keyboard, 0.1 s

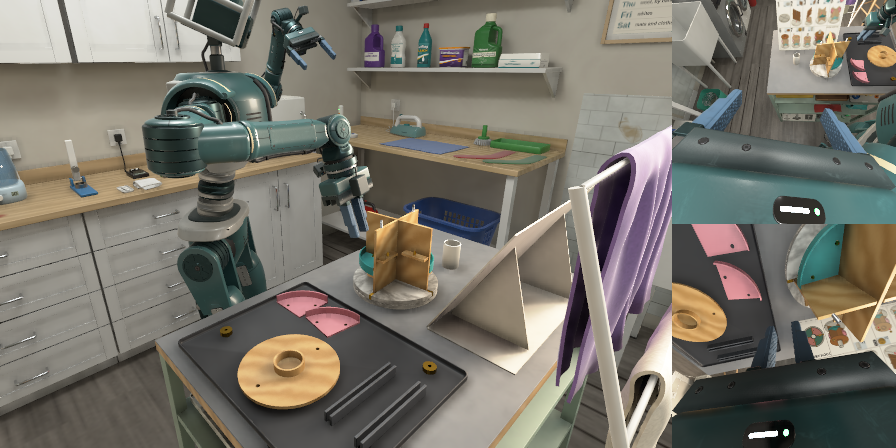R 44 327 781, 26 96 -8, 64 -11 76, 22. L -57 -6 1417, 60 63 -50, -77 26 -59, 110. Base. Camera 532, 0 37 93, 100 1 0

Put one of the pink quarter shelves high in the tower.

R> a9 f22 s4 q5 j3
